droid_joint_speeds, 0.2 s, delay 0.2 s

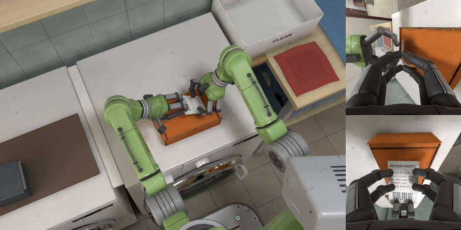R joints -7 -5 65 56 76 -140 -109, 528 -48 104, 4 37 -93, -100 3 -3, 36, tips 18 -26 131, 18 25 130, -18 26 130, -18 -26 130. L joints 4 0 54 56 106 -133 -28, 530 24 139, -2 -81 -59, 2 59 -81, 0, tips 19 3 146, 18 -9 146, -18 -7 146, -18 5 145. Torso joints 724. Base. Camera 103 255 1274, 33 -16 -93, -42 -91 0

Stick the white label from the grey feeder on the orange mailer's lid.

[-0.20, 0.09, -0.16, 0.00, -0.30, 0.13, 0.00, 0.71, 0.000, 0.000, 0.000, 0.000, 0.000, 0.000, 0.000, 0.000, 0.000, 0.000, 0.000, 0.000, 0.00, 0.02, -0.06, 0.00, -0.19, -0.03, -0.07, 1.00, 0.000, 0.000, 0.000, 0.000, 0.000, 0.000, 0.000, 0.000, 0.000, 0.000, 0.000, 0.000, 0.000, 0.000, 0.000, 0.00]
